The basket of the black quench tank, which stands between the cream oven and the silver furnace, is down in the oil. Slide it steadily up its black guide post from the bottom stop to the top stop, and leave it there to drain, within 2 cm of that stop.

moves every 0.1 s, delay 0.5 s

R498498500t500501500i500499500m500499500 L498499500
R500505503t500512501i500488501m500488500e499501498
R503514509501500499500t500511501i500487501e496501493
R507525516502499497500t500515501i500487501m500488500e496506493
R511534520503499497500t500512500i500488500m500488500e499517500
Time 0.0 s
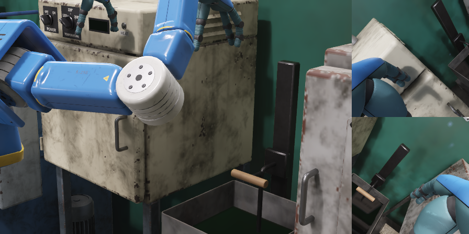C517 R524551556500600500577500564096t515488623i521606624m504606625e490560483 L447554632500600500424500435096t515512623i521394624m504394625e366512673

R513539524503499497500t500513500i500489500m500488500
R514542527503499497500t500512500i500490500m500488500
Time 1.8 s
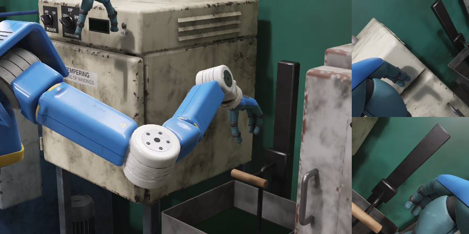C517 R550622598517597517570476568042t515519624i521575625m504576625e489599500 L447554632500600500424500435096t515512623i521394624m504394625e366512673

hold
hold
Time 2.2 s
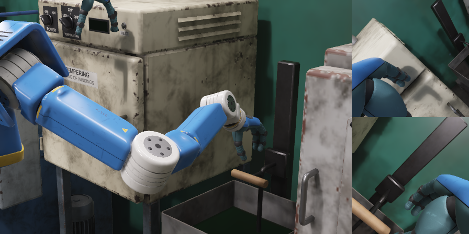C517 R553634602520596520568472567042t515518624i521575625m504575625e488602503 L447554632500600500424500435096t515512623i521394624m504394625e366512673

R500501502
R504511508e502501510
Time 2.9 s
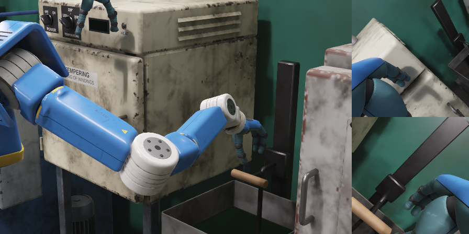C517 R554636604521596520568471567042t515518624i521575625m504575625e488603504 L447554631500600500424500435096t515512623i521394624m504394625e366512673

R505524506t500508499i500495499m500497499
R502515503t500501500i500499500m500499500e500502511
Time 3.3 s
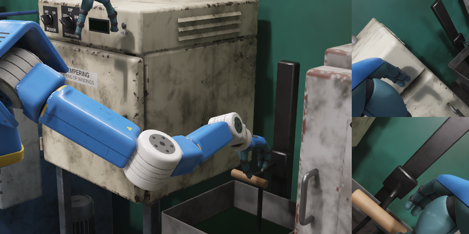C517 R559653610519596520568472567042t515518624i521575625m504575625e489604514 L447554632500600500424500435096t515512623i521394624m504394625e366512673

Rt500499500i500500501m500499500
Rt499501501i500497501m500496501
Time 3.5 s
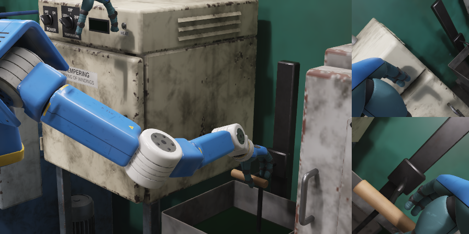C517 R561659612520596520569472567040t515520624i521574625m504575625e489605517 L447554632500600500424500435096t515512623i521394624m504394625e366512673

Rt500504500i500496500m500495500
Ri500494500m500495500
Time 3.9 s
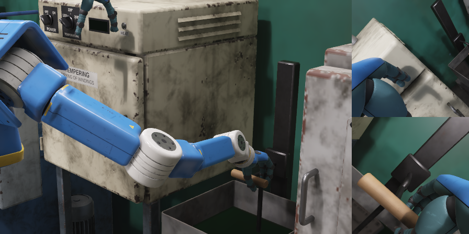C517 R561661612520596520568472567034t515524624i521572625m504573625e489605518 L447554632500600500424500435096t515512623i521394624m504394625e366512673

Rt500504500i500494500m500495500
Rt500504500i500494500m500494500
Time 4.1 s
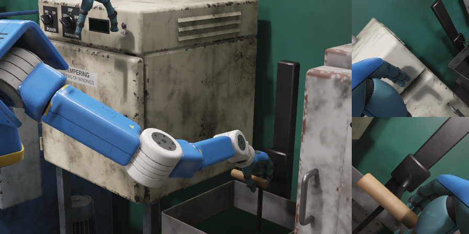C517 R561661612520596520568472567029t515525624i521569626m504569626e489605518 L447554632500600500424500435096t515512623i521394624m504394625e366512673

Rt500504500i500494500m500495500
Rt500504500i500493500m500494500
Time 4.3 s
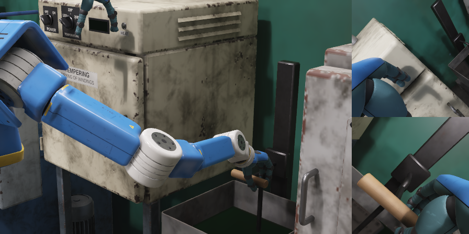C517 R561661612520596520568472567024t515528624i521566626m504567625e489605518 L447554632500600500424500435096t515512623i521394624m504394625e366512673

Rt500501499i500497499m500499499
Rt501514495i499490496m500495497
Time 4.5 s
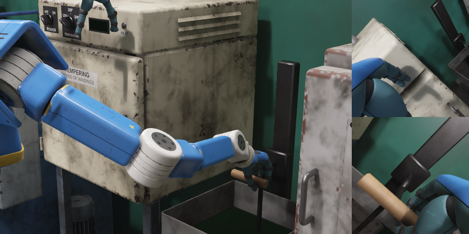C517 R561661612520596520568472567018t515530624i521563626m504563626e489605518 L447554632500600500424500435096t515512623i521394624m504394625e366512673

Rt503526489i499482492m500492495
R498497499t504532486i499478490m500489495
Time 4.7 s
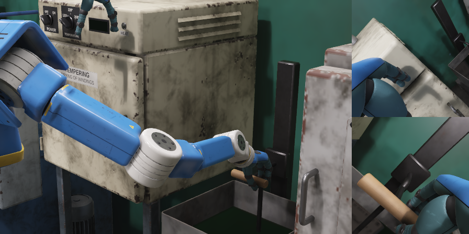C517 R561661612520596520568472567014t515532625i521560626m504561626e489605518 L447554632500600500424500435096t515512623i521394624m504394625e366512673

R498491499
R498485499
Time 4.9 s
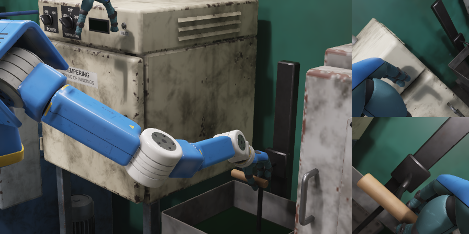C517 R561660612520596520568472567012t515532625i521559627m504559626e489605518 L447554632500600500424500435096t515512623i521394624m504394625e366512673

R500475498
R500463498
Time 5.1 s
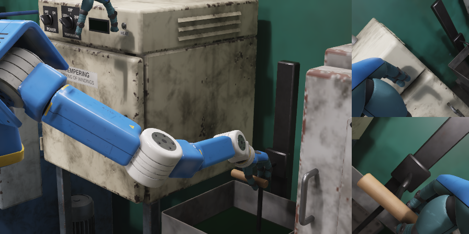C517 R561661612520596520568472567009t515535623i521558625m504559625e489605518 L447554632500600500424500435096t515512623i521394624m504394625e366512673

R499450498t505530486
R499438498
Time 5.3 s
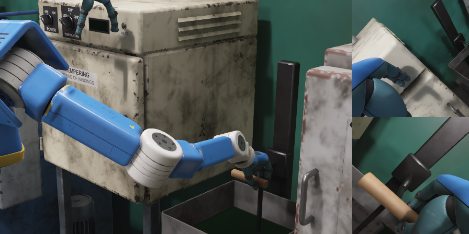C517 R561661612519596520568472568006t514536623i516557625m503557624e489605518 L447554632500600500424500435096t515512623i521394624m504394625e366512673

R498425497
R498424497
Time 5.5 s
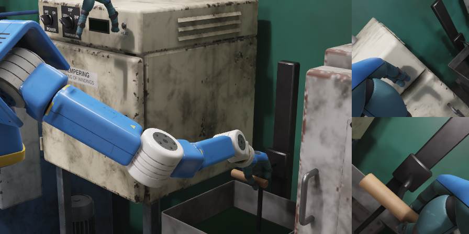C517 R561661612518597519568474568008t514535624i516557625m503558625e489604517 L448555633499600500424499435096t515512623i521394624m504394625e366512673

R499429497
R499434497e507483501
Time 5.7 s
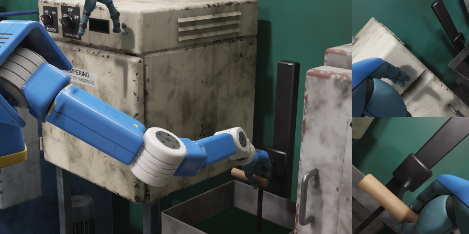C517 R561657612518597518569475568008t514534624i517557625m503557625e490602516 L449555633499600500424499435096t515512623i521394624m504394625e366512673

R499434497e506484502
R499435497e508480502
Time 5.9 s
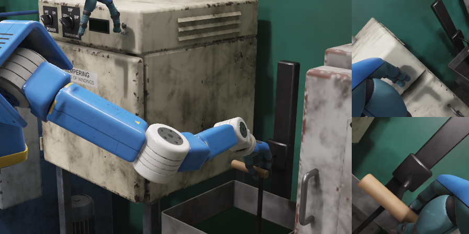C517 R561648612518597518569474568008t514534624i517558625m503558625e492599514 L448554632499600500424499435096t515512623i521394624m504394625e366512673

R499435497e509476502
R499434497e508476502
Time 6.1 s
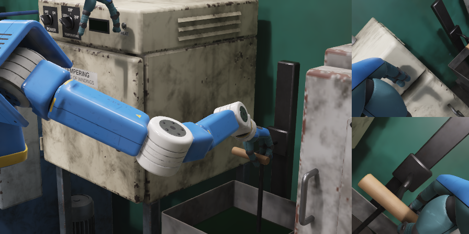C517 R561639612518597518569474568008t514534624i517558625m503558625e494594512 L448554633499600500424499435096t515512623i521394624m504394625e366512673

R499434497e508475504
R499435497e507476504
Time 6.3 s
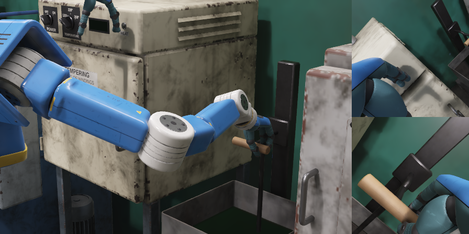C517 R561631612518597518569474568008t514534624i517558625m503557625e494593512 L448554632499600500424499435096t515512623i521394624m504394625e366511673

R499439497e506479505
R498444496e505482505
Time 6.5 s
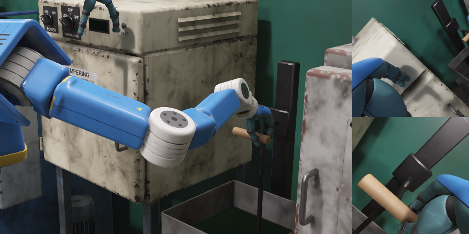C517 R561624612518597518569475568008t514534624i517557625m503557625e496590512 L448555632499600500424499435096t515512623i521394624m504394625e366512673

R499450496e504483504
R499456497e504485506
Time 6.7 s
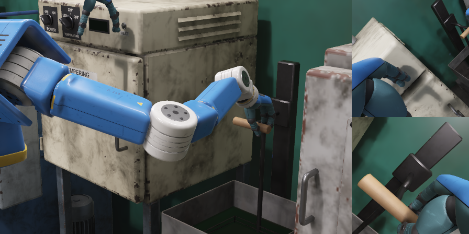C517 R561616612518597518569475568008t514534624i517557625m503557625e497586512 L448554632499600500424499435096t515512623i521394624m504394625e366511673

R499461496e503488505
R499465496e502491504
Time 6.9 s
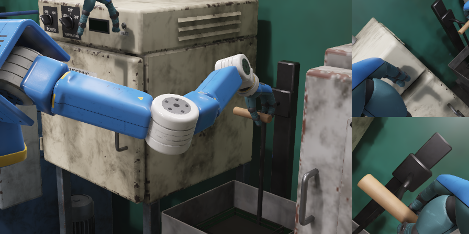C517 R561609612518597518569474568008t514534624i517557625m503557625e498583512 L448554632499600500424499435096t515512623i521394624m504394625e366511673

Re502490503
hold
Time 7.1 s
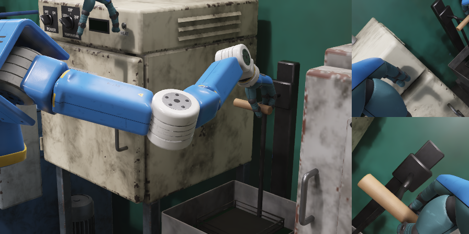C517 R561604612518597518568474568008t514534624i517557625m503557625e498581512 L448554632499600500424499435096t515512623i521394624m504394625e366511673

hold
hold
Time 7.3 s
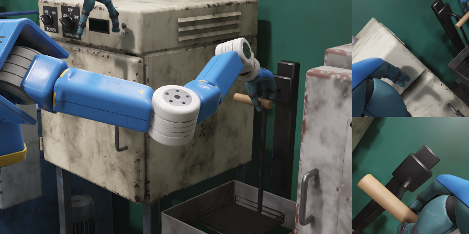C517 R561601612518597519568474568008t514534624i517557625m503557625e499580513 L448554632499600500424499435096t515512623i521394624m504394625e366512673

R499485497t503523491i503484493m501494496
Rt501507498i501496499m500498499
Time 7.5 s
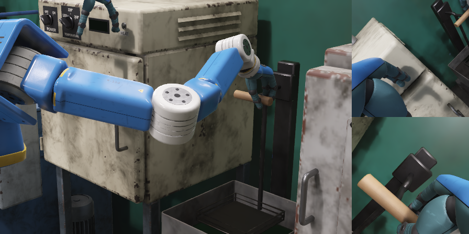C517 R561600612518597519568474568008t514534624i517557625m503557625e499579513 L448554632499600500424499435096t515512623i521394624m504394625e366512673

Rt500499500i499502500m500502500
Rt499496500i498503500m500503500
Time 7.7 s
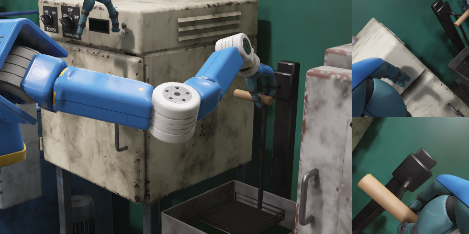C517 R561600612518597519568474568008t515534624i517557625m503557625e499579513 L448554632500600500424499435096t515512623i521394624m504394625e366511673

Rt500495500i499505500m500506500
R498489498t500491499i500513499m500511499
Rt500492499i502514499m501514499
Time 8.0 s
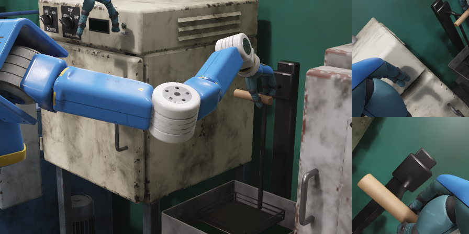C517 R561600612519596519568473568008t515534624i518557625m504557625e499579513 L447554632500600500424500435096t515512623i521394624m504394625e366511673

Ri503509500m501509500
Rt500499500i503502501m501503501
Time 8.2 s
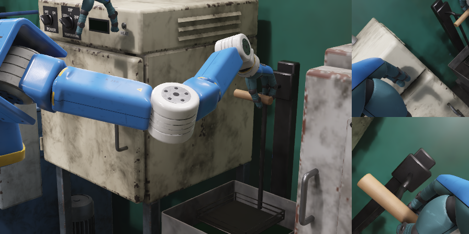C517 R561599612519596519568473568013t515531625i517559625m503559626e499578513 L447554632500600500424500435096t515512623i521394624m504394625e366512673

Rt500502501i502498501
Rt500503500m500498500
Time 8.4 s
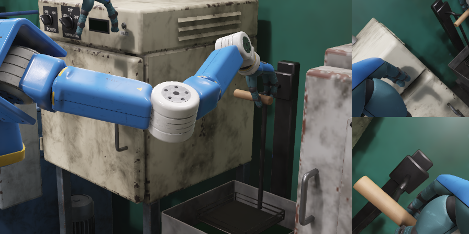C517 R562597612520596520568472567022t515525625i517562625m503562625e499578513 L447554632500600500424500435096t515512623i521394624m504394625e366512673

Ri501499500 L498498500
R497496499t500498500i501503500m500502500
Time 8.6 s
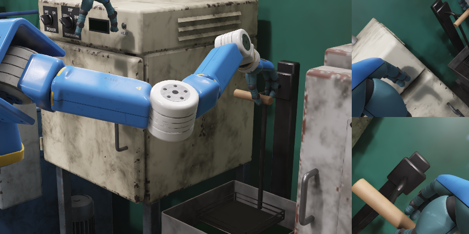C517 R561596611520596520568472567036t515521624i518572625m504571625e499578513 L446554631500600500424500435096t515512623i521394624m504394625e366512673

R496490498m500503500
R495481496t500495500i500506500m500506500
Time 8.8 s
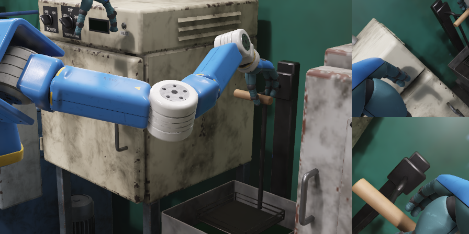C517 R561596612520596520568472567038t515520624i520573625m504573625e499578513 L447554631500600500424500435096t515512623i521394624m504394625e366512673

R492472494t500496500
R489464491t500494500i500506500m500506500
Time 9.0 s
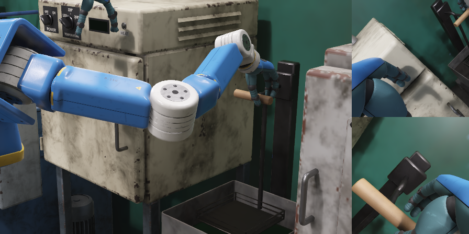C517 R561597612520596520568472567035t515521624i520571626m504572626e499578513 L447554632500600500424500435096t515512623i521394624m504394625e366512673

R485459486
R481458482t500494500i500505500m500505500
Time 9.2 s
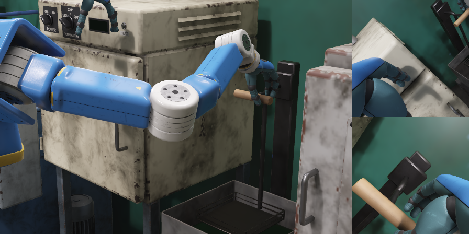C517 R561596612520596520568472567036t515521624i521572626m504572625e499577513 L447554631500600500424500435096t515512623i521394624m504394625e366512673

R476464479i500504500m500504500
R475471477t500494500i500505500m500505500
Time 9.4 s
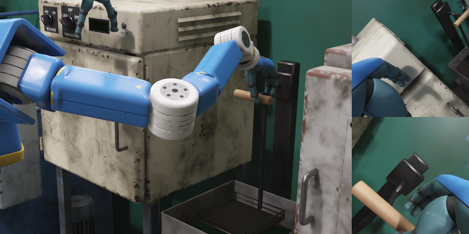C517 R560592611520596520568472567042t515518624i521576626m504576625e499575512 L447554631500600500424500435096t515512623i521394624m504394625e366512673

R478479479i500505500m500505500
R483485484
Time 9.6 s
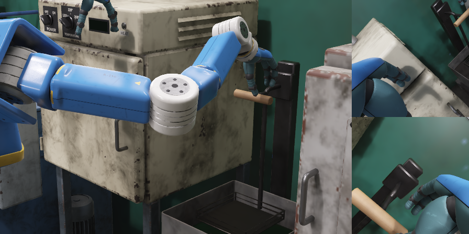C517 R558585609520596520568472567048t515516624i521579626m504579625e499571510 L447554632500600500424500435096t515512623i521394624m504394625e366512673

R490493492
R496497498
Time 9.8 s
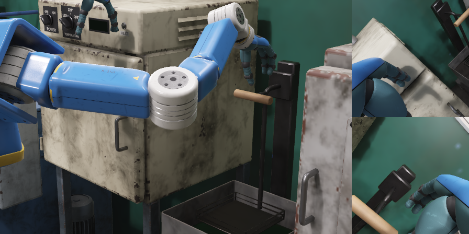C517 R554576605520596520568472567054t515513624i521581626m504581625e499567505 L447554632500600500424500435096t515512623i521394624m504394625e366512673

hold
hold
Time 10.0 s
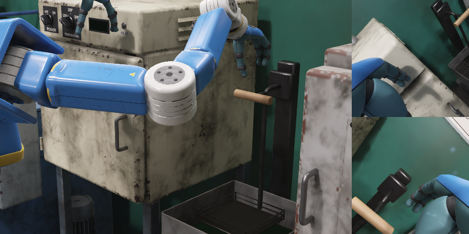C517 R549571600520596520568471567059t515510624i521584626m504584625e497565501 L447554632500600500424500435096t515512623i521394624m504394625e366512673

R498498500
hold
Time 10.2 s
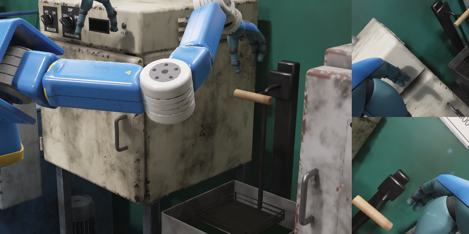C517 R546569597520596520568471567063t515508624i521586626m504586625e497564498 L447554631500600500424500435096t515512623i521394624m504394625e366512673

R497497499
R496496499
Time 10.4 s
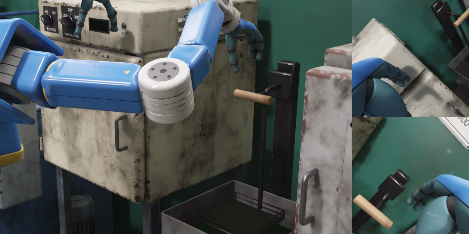C517 R546569597520596520568472567064t515508624i521587626m504587625e497564498 L447554631500600500424500435096t515512623i521394624m504394625e366512673

hold
R497497500
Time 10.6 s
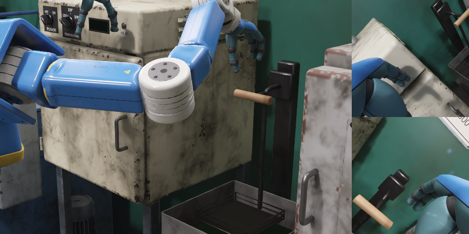C517 R546569597520596520568472567064t515508624i521587626m504587625e497564498 L447554632500600500424500435096t515512623i521394624m504394625e366512673

hold
hold
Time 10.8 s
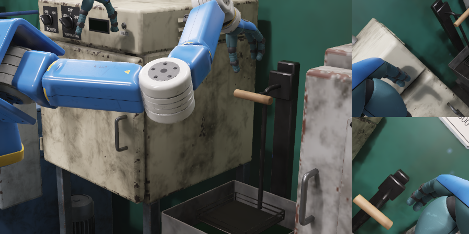C517 R546569597520596520568472567064t515508624i521587626m504587625e497564498 L447554632500600500424500435096t515512623i521394624m504394625e366512673

hold
hold
